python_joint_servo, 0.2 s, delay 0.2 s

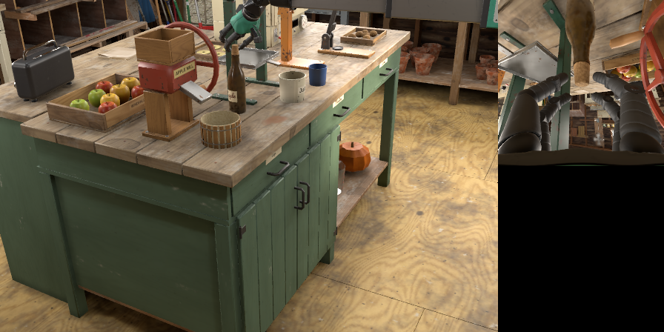R joints 85 225 260 -24 -54 -54, 72 -1112 241, -27 -62 -74, 92 -40 0, 36, tips 18 -26 147, 18 26 147, -18 25 146, -18 -25 146. Torso joints 954. Camera 1723 -76 775, -76 -46 -46, -50 87 -3
arm.servo_j([1.479, 0.225, 0.260, -0.411, -0.941, -0.934])
arm.gripper.move(0.036)
arm.move_thumb(0.018, -0.026, 0.147)
arm.move_index(0.018, 0.026, 0.147)
arm.move_middle(-0.018, 0.025, 0.146)
arm.move_ring(-0.018, -0.025, 0.146)
torso.move(0.954)

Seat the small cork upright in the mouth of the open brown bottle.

arm.servo_j([1.449, 0.200, 0.235, -0.430, -0.954, -0.900])
arm.gripper.move(0.060)
arm.move_thumb(0.018, -0.038, 0.147)
arm.move_index(0.018, 0.038, 0.147)
arm.move_middle(-0.018, 0.037, 0.147)
arm.move_ring(-0.018, -0.038, 0.146)
